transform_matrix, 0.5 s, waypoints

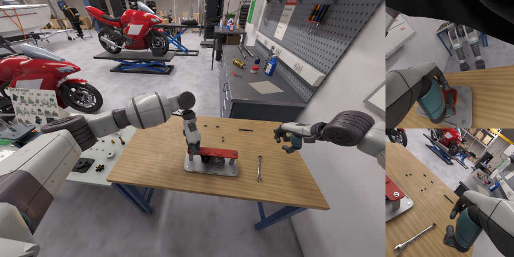R 594 -365 179, 0 -1 -100, 96 26 0, 8, tips 24 38 133, 26 78 135, 9 54 93. L 567 67 115, 1 0 -100, 85 53 1, 6, tips 24 -39 133, 26 -77 135, 9 -55 88. Base. Camera 158 9 670, 71 9 -70, 12 -99 0
right matrix: -0.264 0.965 -0.002 0.594 0.965 0.264 -0.010 -0.365 -0.009 -0.004 -1.000 0.179; gripper: 0.008; thumb: 0.024 0.038 0.133; index: 0.026 0.078 0.135; middle: 0.009 0.054 0.093
left matrix: -0.534 0.846 0.006 0.567 0.846 0.534 0.002 0.067 -0.001 0.006 -1.000 0.115; gripper: 0.006; thumb: 0.024 -0.039 0.133; index: 0.026 -0.077 0.135; middle: 0.009 -0.055 0.088
base: 0.000 0.000 0.000

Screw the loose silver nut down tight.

right matrix: -0.264 0.965 -0.001 0.594 0.965 0.264 -0.011 -0.364 -0.010 -0.004 -1.000 0.179; gripper: 0.009; index: 0.026 0.079 0.135; middle: 0.009 0.054 0.092
left matrix: -1.000 0.007 0.002 0.570 0.007 1.000 -0.003 0.070 -0.002 -0.003 -1.000 0.116; middle: 0.009 -0.055 0.093
